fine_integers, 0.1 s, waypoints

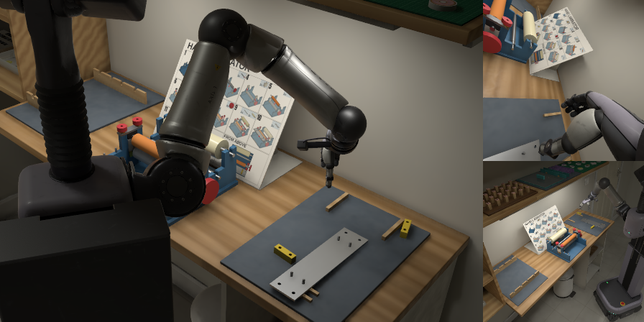R 231 -536 1048, 0 1 -100, 95 -32 0, 66, tips 13 0 105, 18 78 105, 3 79 105, -10 79 102. Base. Camera -767 -16 1779, 80 -26 -54, -29 -96 2
23052,-53640,104758,-25516,-18244,-48,6620,1258,-21,10463,1760,7840,10537,314,7877,10547,-1037,7910,10234,0,0,0

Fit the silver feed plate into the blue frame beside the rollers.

23166,-53619,104742,-25571,-18166,3,6662,1268,29,10463,1754,7883,10532,320,7911,10545,-1034,7929,10233,-2923,-2361,163
